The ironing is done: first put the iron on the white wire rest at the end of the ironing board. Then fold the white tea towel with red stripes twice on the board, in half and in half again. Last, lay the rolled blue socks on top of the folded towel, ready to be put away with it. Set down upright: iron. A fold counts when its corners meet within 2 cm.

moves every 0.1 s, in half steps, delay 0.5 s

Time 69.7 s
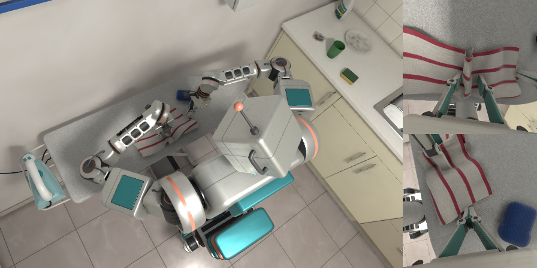C564 R535811421473595484448500585000e634740453 L505809391513599510582483555043e440767326

R436454520
R413470524
R407488525
R425504517
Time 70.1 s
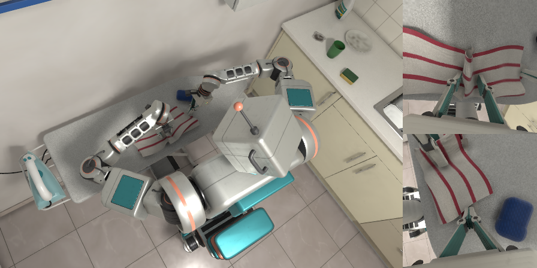C564 R536810423474595484448500585000e635739453 L505809391513599510582484555043e440767326

R451510510
R478510505
R490508503
R496504502
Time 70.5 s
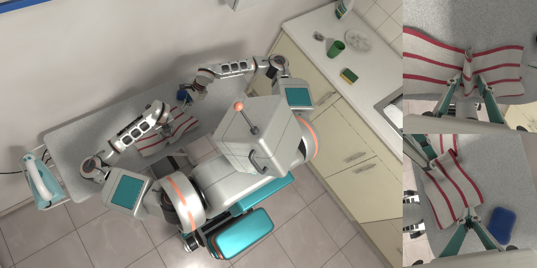C564 R525804427474595484448501585000e625736452 L505809391513599510582484555043e440767326

hold
hold
hold
hold
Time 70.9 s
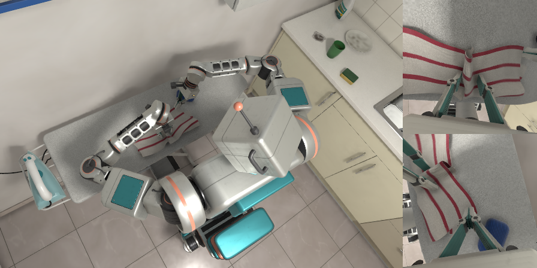C564 R519805428474595484448500585000e619737451 L505809391513599510582484555043e440767326

hold
R501500502
hold
hold
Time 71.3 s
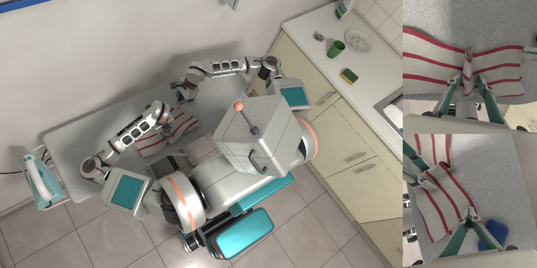C564 R518805428474595484448500585000e619737451 L505809391513599510582484555043e440767326

hold
R492512506
R484522513
R482530514
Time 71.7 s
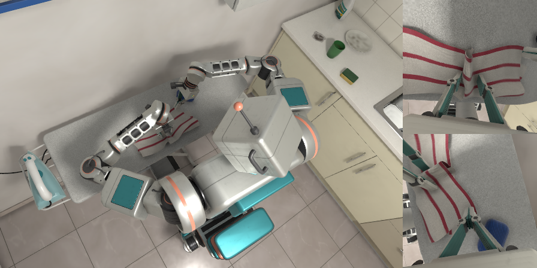C564 R519805428474595484448500585000e619737451 L505809391513599510582484555043e440767326

R486528512
R491524509
R496520505
R503514501
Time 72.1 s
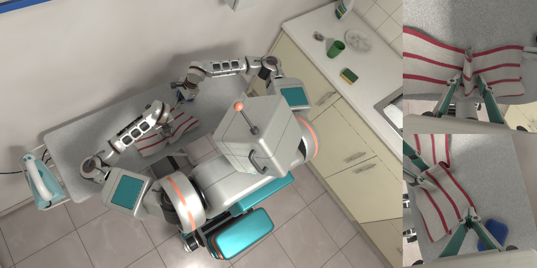C564 R518806429474595484448500585000e618738451 L505809391513599510582484555043e440767326

R509508500
R520506499
R528506497
R534506496
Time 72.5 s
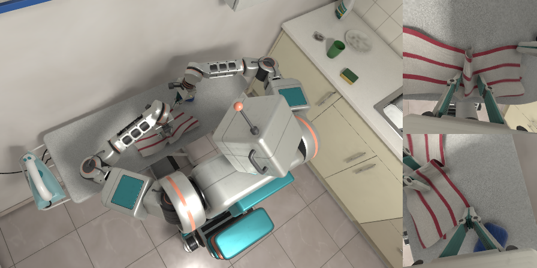C564 R516811430474595484448500585000e617740450 L505809391513599510582484555043e440767326

R539506493
R541506492
R544506493
R543506491
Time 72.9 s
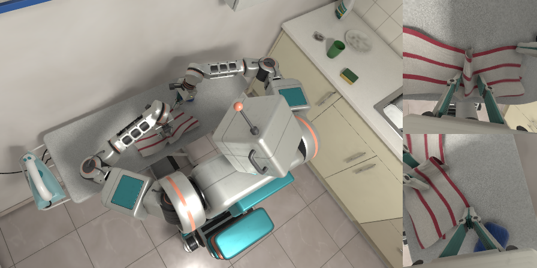C564 R518811430473595484448500585000e619740451 L505809391513599510582483555043e440767326

R541506492
R534506491
R528504494
R518502495
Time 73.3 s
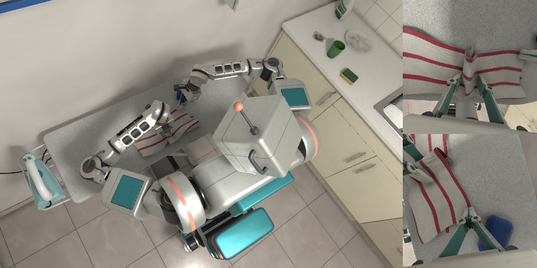C564 R525811429473595484448499585000e624740452 L505809391513599510582483555043e440767326

R512498496
R502484495
R494470489
R477454478
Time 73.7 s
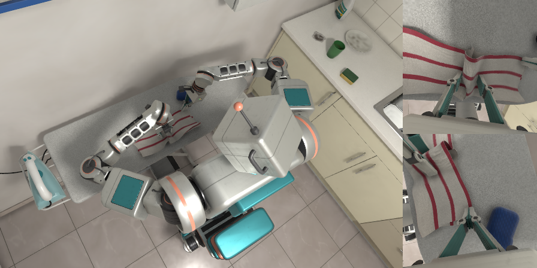C564 R529811428473595484448499585000e629740453 L505809391513599510582483555043e440767326

R464452467
R467462472
R479480482
hold
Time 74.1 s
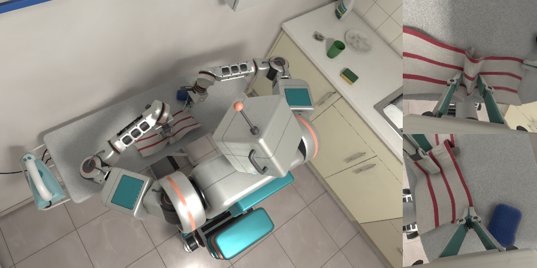C564 R530808426474595484448500585000e630739453 L505809391513599510582484555043e440767326

hold
hold
R493502495497500506500
R487502489494500510500
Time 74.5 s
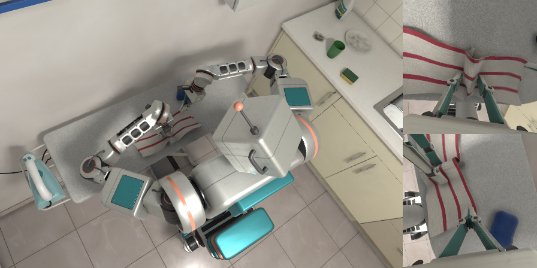C564 R525803422474595484448500585000e625735452 L505809391513599510582484555043e440767326

R480504479489500517500
R472506472485500524500
R468508465481500528500
R465508464480500531500e532576497 L503508501499502498509
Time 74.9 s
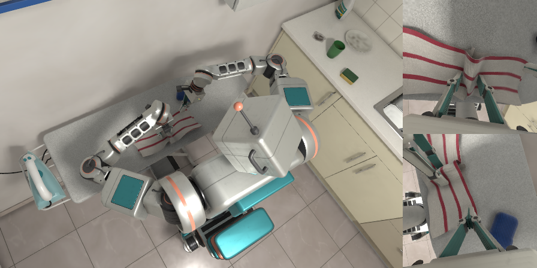C564 R525802422473595483448500585000e625735452 L505809391513599510582484555043e440767326

R465508464481500533500 L505508502
R465508464481500533500 L509508504499500498516
R466512466482500530500 L510508506496500502500
R469516467483500527500 L510508506494500506500
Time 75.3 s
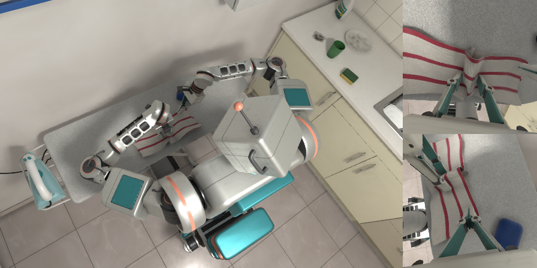C564 R521803418463590477448500585000e627742452 L505809391513599510582483555043e440767326

R478526475488500520500 L510512506490500512500e514474543
R486532487 L510516506489500517500e514462552
R493536495 L509520504487500518500e516460552
R496536497 L506524503486500516500e518472547
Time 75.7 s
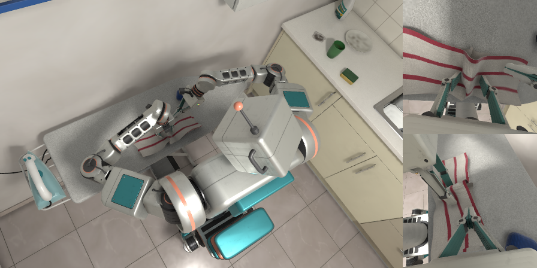C564 R516804412449580468448500585000e632754451 L506809391513599509582484555058e440767328

L503522501490500510500
hold
hold
hold
